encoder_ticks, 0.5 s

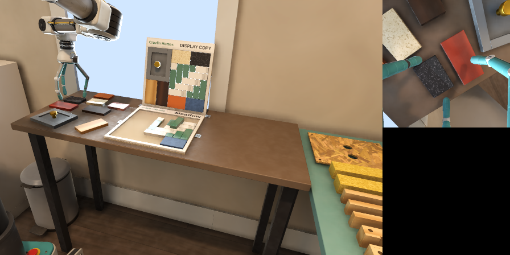R joints 63 23 -80 81 74 -88 -47, 578 -66 41, -16 4 -99, -23 97 8, 104, tips 0 -58 200, 51 29 199, -51 30 200. Torso joints 461. Base. Camera -524 -582 477, 88 -4 -47, -2 -100 5
2763,2306,1133,2970,2892,1052,1512,104,0,-58,200,51,29,199,-51,30,200,461,0,0,2048

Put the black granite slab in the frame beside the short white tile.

2746,2294,1126,2942,2878,1074,1499,105,0,-58,200,51,29,200,-50,29,200,461,0,0,2048
